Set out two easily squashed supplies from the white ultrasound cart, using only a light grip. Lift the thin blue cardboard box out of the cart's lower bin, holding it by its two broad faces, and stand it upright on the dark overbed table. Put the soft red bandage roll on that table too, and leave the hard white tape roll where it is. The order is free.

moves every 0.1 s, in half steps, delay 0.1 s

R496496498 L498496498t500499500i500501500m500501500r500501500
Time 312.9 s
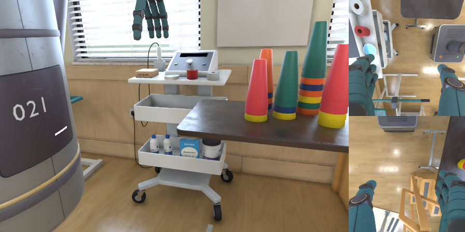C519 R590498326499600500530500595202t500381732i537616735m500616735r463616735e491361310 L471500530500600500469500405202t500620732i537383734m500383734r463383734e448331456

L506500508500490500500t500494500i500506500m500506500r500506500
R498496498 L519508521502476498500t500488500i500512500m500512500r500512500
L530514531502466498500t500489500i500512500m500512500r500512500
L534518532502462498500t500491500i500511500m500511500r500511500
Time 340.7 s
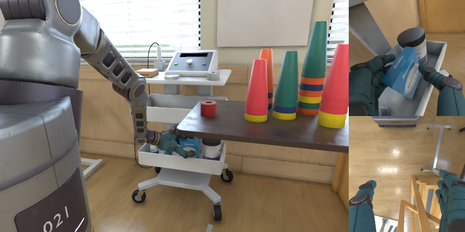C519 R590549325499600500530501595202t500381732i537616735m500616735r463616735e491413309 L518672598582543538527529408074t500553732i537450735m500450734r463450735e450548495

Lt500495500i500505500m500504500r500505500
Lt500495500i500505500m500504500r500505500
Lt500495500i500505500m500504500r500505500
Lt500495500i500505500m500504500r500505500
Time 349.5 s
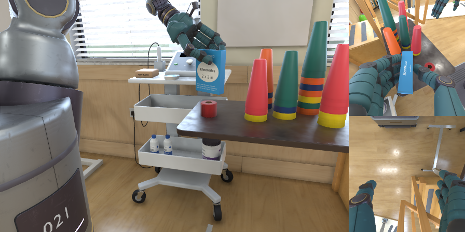C519 R590550325499600500530501595202t500381732i537616735m500616735r463616735e491413309 L537524494562562451433509426031t500534732i537473734m500474735r463475734e468391459

L547534444500510500500
L526544469500506498500
L507542490
R496496500 L500534498
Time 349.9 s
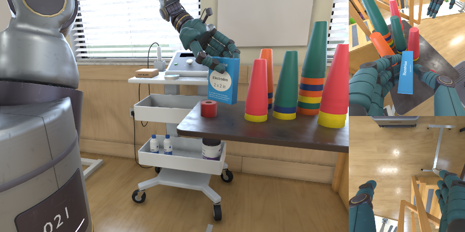C519 R590550325499600500530501595202t500381732i537616735m500616735r463616735e491412310 L546532484558562447428509432031t500534732i537473734m500474735r463475734e474394458

L496520500500498500500
L496512498
L496504498
R498496498
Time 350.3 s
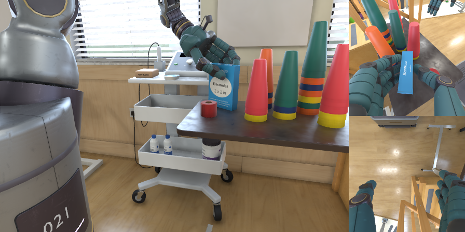C519 R590550326499600500530501595202t500381732i537616735m500616735r463616735e491412310 L546537484558562447428508431031t500534732i537473734m500474735r463475734e478397460

hold
L498496500
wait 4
L496496500
hold
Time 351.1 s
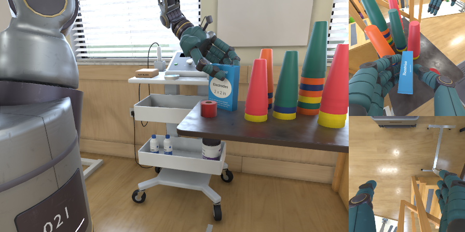C519 R590550326499600500530501595202t500381732i537616735m500616735r463616735e491412310 L546538484558562447428508431031t500534732i537473734m500474735r463475734e478398460

hold
L498496498
hold
L498496496502500500500
L498494494506500500500
L496494494508500500500
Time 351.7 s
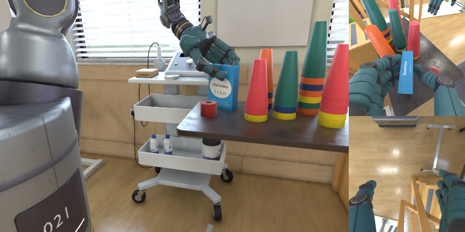C519 R590550326499600500530501595202t500381732i537616735m500616735r463616735e491412309 L546538484558562447428509431031t500534732i537473734m500474735r463475734e478397460

L496494492510500499500
hold
L498494496504500500500
hold
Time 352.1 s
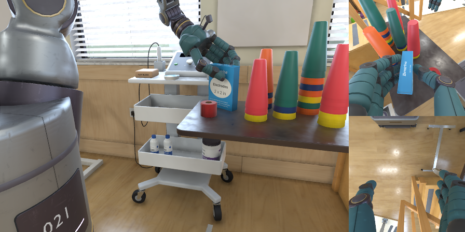C519 R590549326499600500530501595202t500381732i537616735m500616735r463616735e491413310 L545537483558564451428513432031t500534732i537473734m500474735r463475734e475394458

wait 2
Lt500498500i500501500m500501500r500501500
Lt500499500i500501500m500501500r500501500
Lt500501500i500499500m500499500r500499500
Lt500502500i500498500m500498500r500498500
Lt500503500i500497500m500497500r500497500
Lt500503500i500497500m500497500r500497500
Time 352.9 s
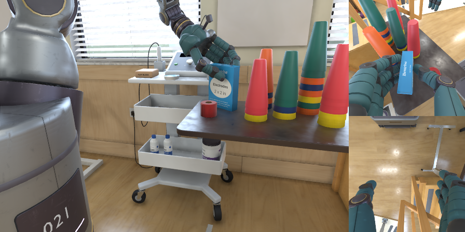C519 R590550326499600500530501595202t500381732i537616735m500616735r463616735e491412310 L545537483558565451428513432034t500535732i537471734m500473735r463474734e475394458

Lt500508500i500491500m500489500r500489500
Lt500513500i500486500m500484500r500483500
Lt500516500i500483501m500482500r500481501
Lt500510500
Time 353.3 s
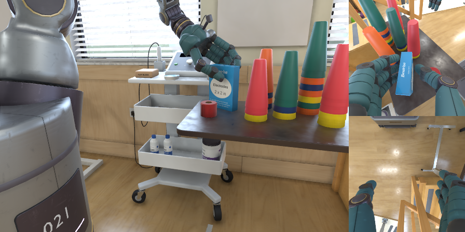C519 R590550326499600500530501595202t500381732i537616735m500616735r463616735e491412310 L545537483558565451428513432052t500543732i537462734m500462735r463463734e475394458

Li500494500
Lt500501500
hold
Li500499500
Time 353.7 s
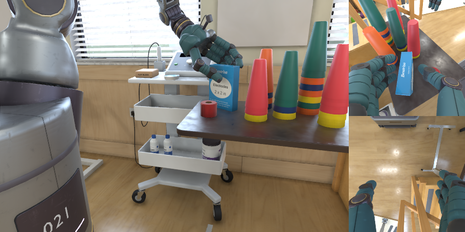C519 R590550326499600500530501595202t500381732i537616735m500616735r463616735e491412310 L545537483558565451428513432074t500553732i537451735m500450735r463451735e475394458

L492490504
L485478513
L475462525
L468450534
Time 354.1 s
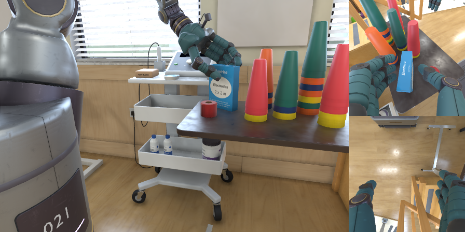C519 R590550326499600500530501595202t500381732i537616735m500616735r463616735e491412310 L544535485558565451428513432074t500553732i537450735m500450735r463451735e474393458

L460436542
L452426550
L447420557
L445418559
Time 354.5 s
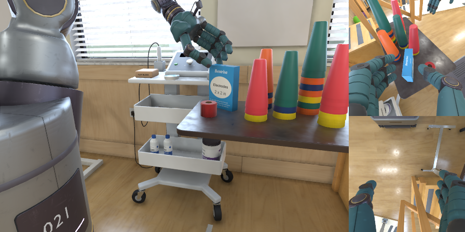C519 R590550326499600500530501595202t500381732i537616735m500616735r463616735e491413310 L536522494558565452428513431074t500553732i537450735m500450735r463451735e468389457

L451426553
L462438540
L475460523
L489480511
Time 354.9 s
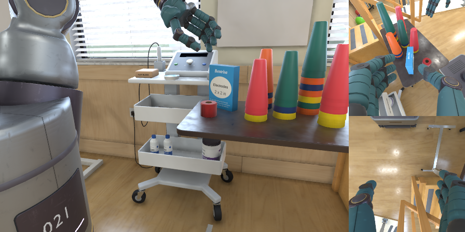C519 R590549326499600500530501595202t500381732i537616735m500616735r463616735e491413309 L527509504558565452428513432074t500553732i537450735m500450735r463451735e462387456

hold
hold
L498498496
hold
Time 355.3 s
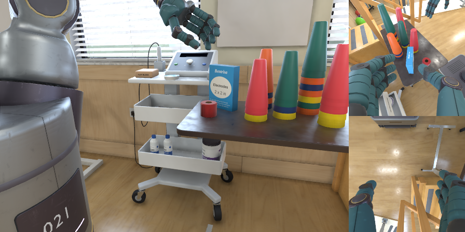C519 R590550326499600500530501595202t500381732i537616735m500616735r463616735e491413310 L527508505558565451428513432074t500553732i537450735m500450735r463451735e462387457

L496496498
hold
hold
hold
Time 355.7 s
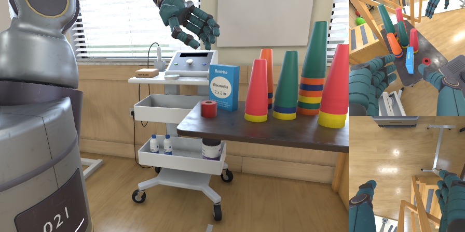C519 R590550326499600500530501595202t500381732i537616735m500616735r463616735e491413309 L526508505558565451428513432074t500553732i537450735m500450735r463451735e462387457

hold
hold
hold
hold
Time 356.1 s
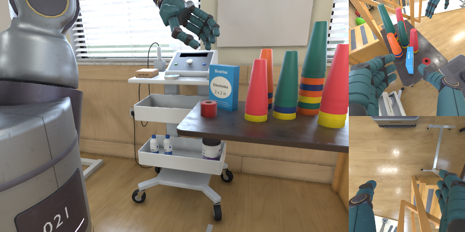C519 R590550326499600500530501595202t500381732i537616735m500616735r463616735e491413309 L526508505558565451428513432074t500553732i537450735m500450735r463451735e462387457

done
